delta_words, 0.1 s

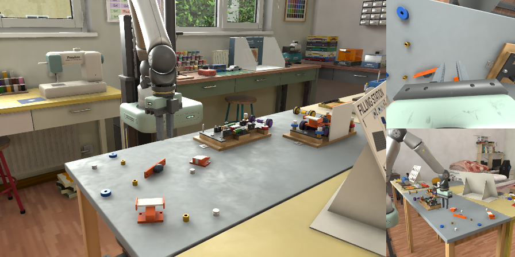R -84 302 870, 1 100 0, 63 -1 78, 28. Camera 373, 0 31 95, 100 0 0

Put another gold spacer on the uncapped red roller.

R left 48 down 4 near 26 tipaway 0
